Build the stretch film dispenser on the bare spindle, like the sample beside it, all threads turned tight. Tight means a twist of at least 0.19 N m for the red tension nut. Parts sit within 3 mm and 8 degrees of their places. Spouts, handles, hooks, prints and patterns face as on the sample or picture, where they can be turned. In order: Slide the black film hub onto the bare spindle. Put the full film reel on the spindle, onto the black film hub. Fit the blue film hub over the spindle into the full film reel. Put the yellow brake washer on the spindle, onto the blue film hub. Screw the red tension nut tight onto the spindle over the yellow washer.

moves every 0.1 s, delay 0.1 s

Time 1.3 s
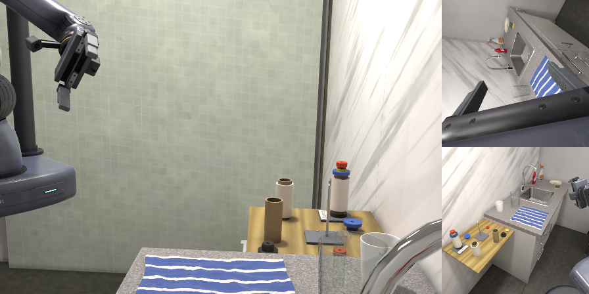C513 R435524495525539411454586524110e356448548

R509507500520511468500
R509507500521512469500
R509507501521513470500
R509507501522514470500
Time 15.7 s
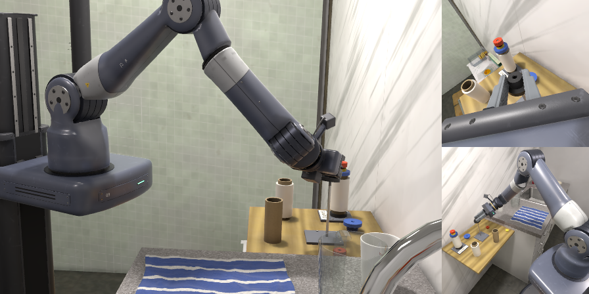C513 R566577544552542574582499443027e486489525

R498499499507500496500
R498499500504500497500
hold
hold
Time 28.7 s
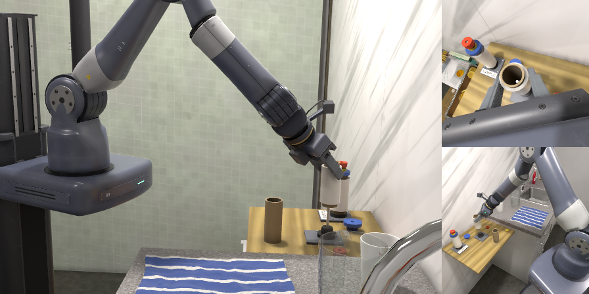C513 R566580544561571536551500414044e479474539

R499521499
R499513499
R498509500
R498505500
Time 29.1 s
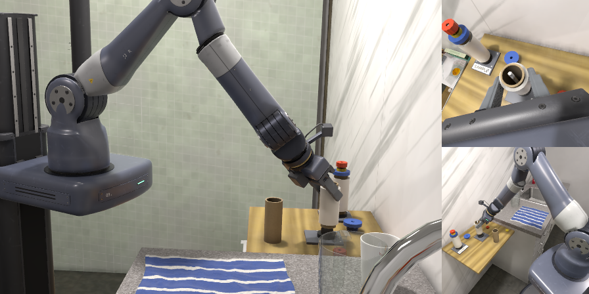C513 R566591544561571536551500414044e484481538

hold
hold
hold
R500503501
R500507501
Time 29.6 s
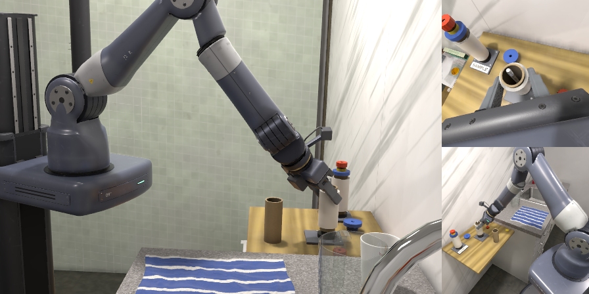C513 R566592543561571536551500414044e485481537

R499511501
R499513501
R499512501
R499516501
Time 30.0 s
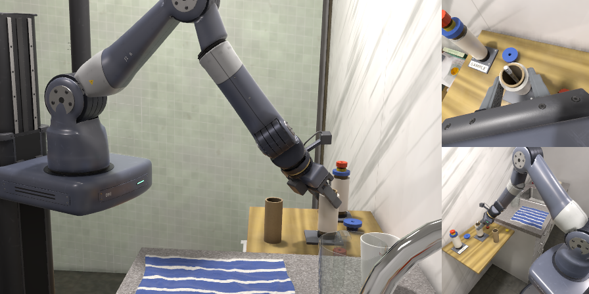C513 R566594543561570536551500414044e486483537

hold
R499515501
R499509501
R499502501
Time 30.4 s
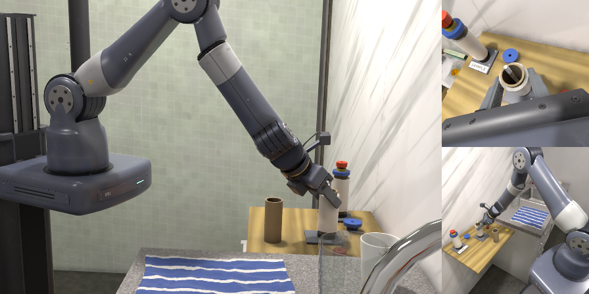C513 R566594543562569537551500414044e486484536

R499501501
hold
hold
R499499500500500500500
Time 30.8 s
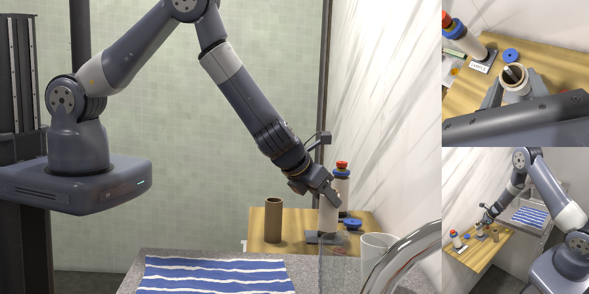C513 R566594544562570536551500414044e486483537

hold
hold
hold
R499499500500500500524
hold
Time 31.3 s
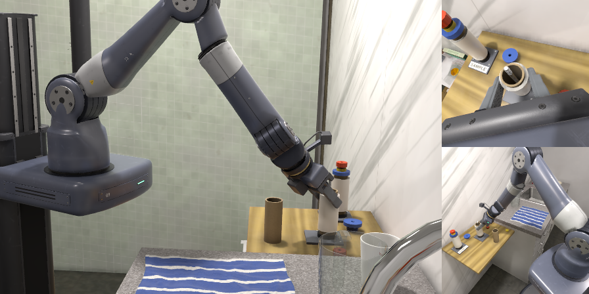C513 R566594544562570536551500414044e486483537

hold
hold
hold
hold
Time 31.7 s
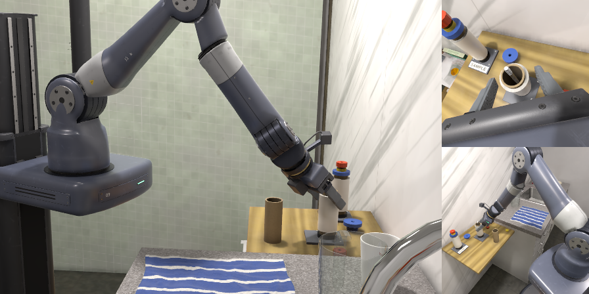C513 R566594544561570536551500414068e486483537

hold
R499496500499498501500
R498491501498496503500
R498483502497493505500
R499476502495490507500
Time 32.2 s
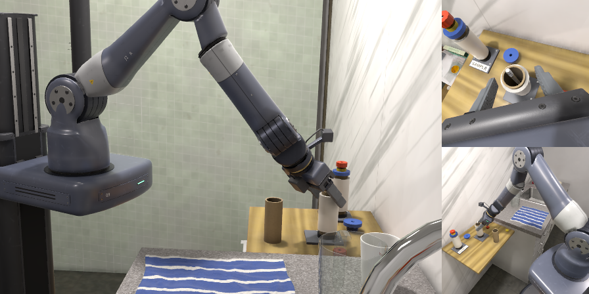C513 R566592544559572537553499415068e485482537

R502475502494488508500
R504479504493487509500
R507484505492487509500
R510490506492487508500
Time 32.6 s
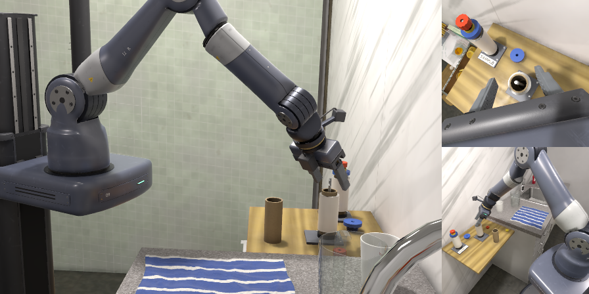C513 R567583545543581539567500426068e483478540

R514498507492488507500
R517505508493489506500
R518512510493489505500
R518517511492488505500
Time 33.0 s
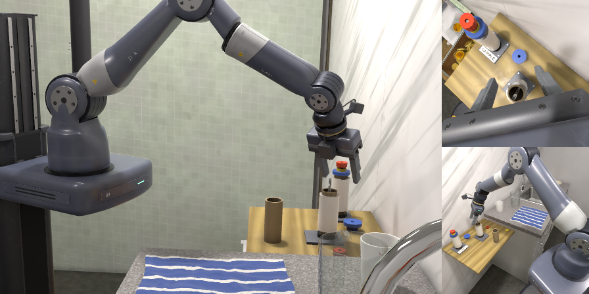C513 R573582548527590535579500439068e488484543

R516521512491488505500
R513524511491487505500
R510527510491487504500
R507528509491488504500
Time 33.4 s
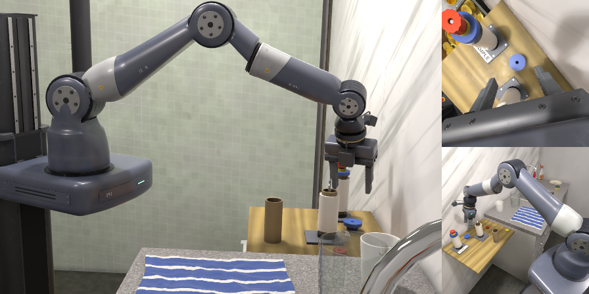C513 R581591553513595527589500455068e498498548

R503523507492491503500
R501515504495494501500
R499507502497496500500
R499502501
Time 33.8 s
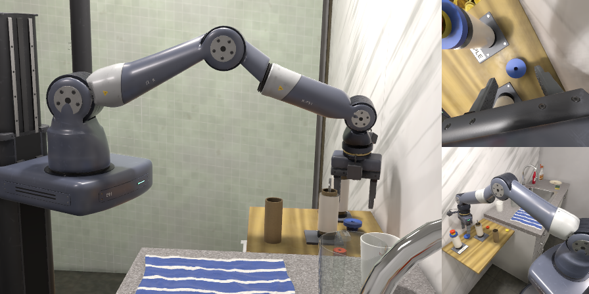C513 R583601556505598517595500468068e503509552

hold
R499499499
R499499499
R499503500
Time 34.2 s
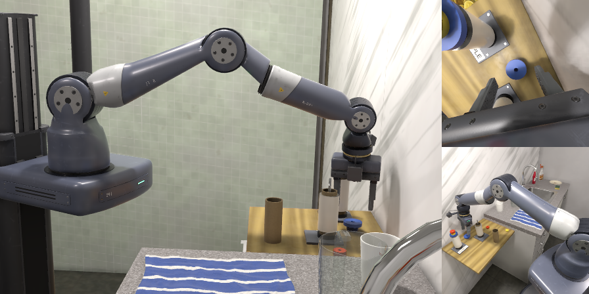C513 R583602556505599516595500470068e503509553

R499510501
R500517502
R500522503
R500520502
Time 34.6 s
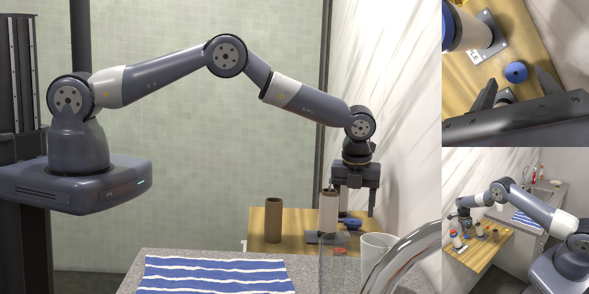C513 R583608557505599516595500470068e504512553

R500513501
R499506501
hold
R499499500
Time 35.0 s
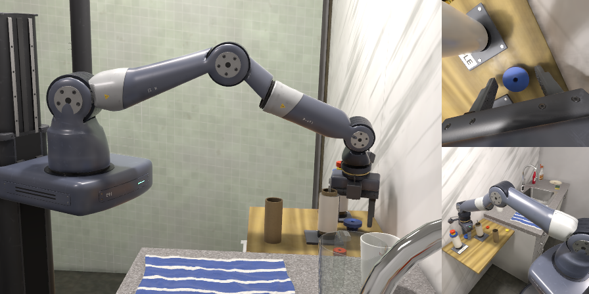C513 R584613558505599516595500470068e505517554

hold
R499499499500500500460
hold
hold
R499499500
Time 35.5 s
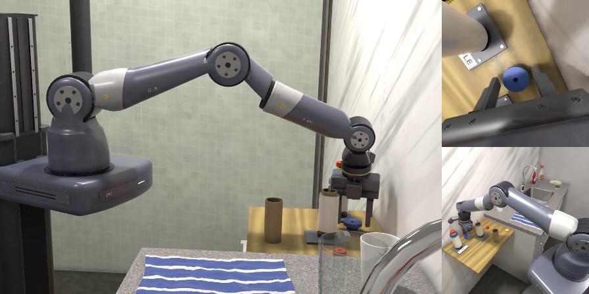C513 R584613558505599516595500470054e505517554

hold
hold
hold
R498494499
R498487498
